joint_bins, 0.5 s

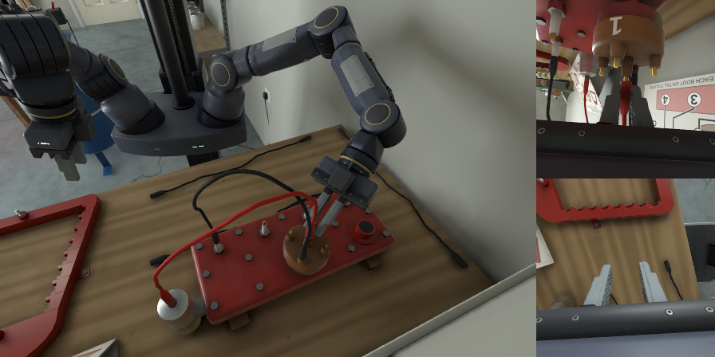R joints -13 39 29 67 -45 101 -52, 504 -94 269, 1 -26 -97, -100 -5 0, 34. L joints 52 46 53 66 -2 54 -73, 642 341 198, 55 -62 -56, 75 66 0, 12. Torso joints 502. Base. Camera 884 230 628, -65 7 -76, 11 99 -1

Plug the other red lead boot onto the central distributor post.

128 129 128 126 128 129 127 78 131 137 131 130 122 122 125 0 128 128 128 128
